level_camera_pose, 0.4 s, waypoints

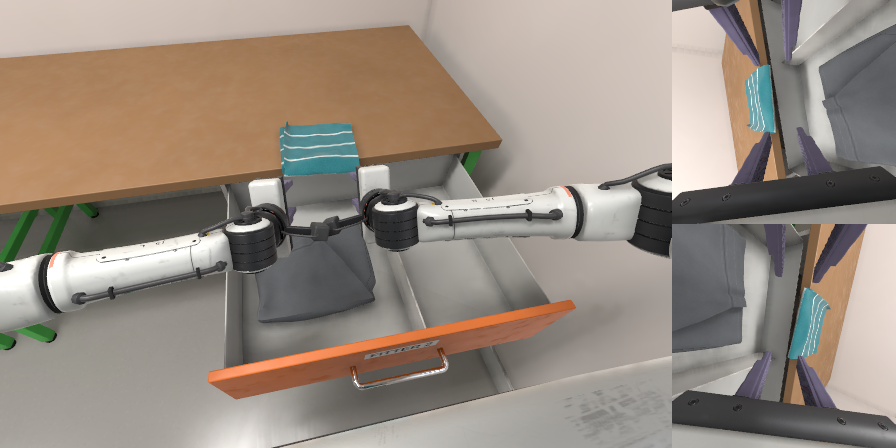R 46 487 468, -14 57 81, -10 -82 56, 47. L -101 485 439, 4 56 83, 9 82 -56, 47. Base. Head -11 53. Camera 1322, 0 80 61, 100 0 0
R511622367486557581490418556047 L475621360504556583509582444047 B500500500 E500500

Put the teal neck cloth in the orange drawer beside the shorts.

R509630385482520596496402519047 L477629379508519598503598481047
